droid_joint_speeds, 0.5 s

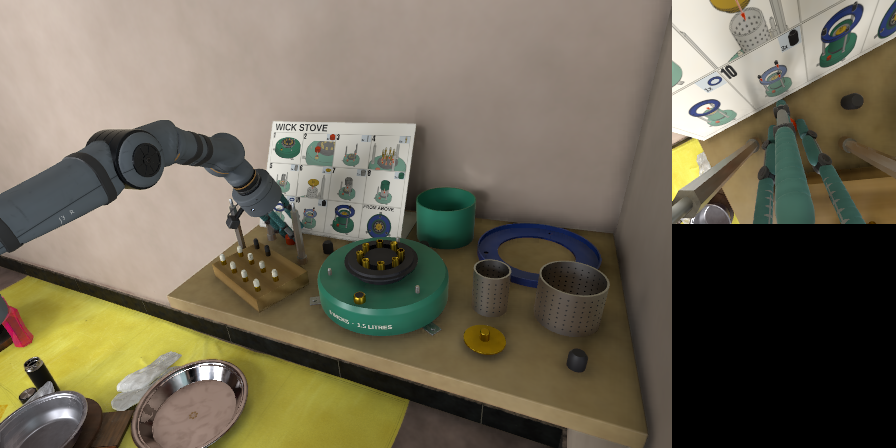R joints -9 3 76 40 -27 43 -11, 868 32 26, 48 -13 -87, 20 -95 25, 38. Torso joints 742. Base. Camera 123 -539 523, 76 45 -46, 46 -88 -11

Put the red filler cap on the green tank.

[0.00, 0.00, -0.12, 0.08, 0.00, 0.05, -0.03, 0.78, 0.000, 0.000, 0.000, 0.000]
